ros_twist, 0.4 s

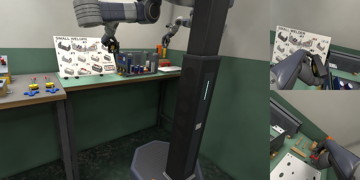R 463 -316 1037, 0 0 -100, 100 0 0, 8, tips 14 35 124, 23 58 125, 6 59 125, -10 40 66, -22 39 60. L 441 218 1043, 32 -63 -70, -89 -46 0, 51, tips 15 -3 125, 15 -91 125, 6 -45 62, -10 -43 56, -22 -42 51. Base. Camera -550 689 1104, 78 -53 -34, -55 -83 5

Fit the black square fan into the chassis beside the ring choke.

right_twist: {linear: {x: 0.000, y: 0.000, z: 0.000}, angular: {x: 0.00, y: 0.00, z: 0.00}}
right_gripper: {position: 0.009}
right_thumb: {thumb_x: 0.000, thumb_y: 0.000, thumb_z: 0.000}
right_index: {index_x: 0.000, index_y: 0.000, index_z: 0.000}
right_middle: {middle_x: 0.000, middle_y: 0.000, middle_z: 0.000}
right_ring: {ring_x: 0.000, ring_y: 0.000, ring_z: 0.000}
right_little: {little_x: 0.000, little_y: 0.000, little_z: 0.000}
left_twist: {linear: {x: -0.001, y: -0.179, z: 0.081}, angular: {x: -0.18, y: -0.05, z: -0.30}}
left_gripper: {position: 0.035}
left_thumb: {thumb_x: 0.000, thumb_y: 0.000, thumb_z: 0.000}
left_index: {index_x: 0.000, index_y: 0.000, index_z: 0.000}
left_middle: {middle_x: 0.000, middle_y: 0.000, middle_z: 0.000}
left_ring: {ring_x: 0.000, ring_y: 0.000, ring_z: 0.000}
left_little: {little_x: 0.000, little_y: 0.000, little_z: 0.000}
cmd_vel: {linear: {x: 0.000, y: 0.000}, angular: {z: 0.000}}
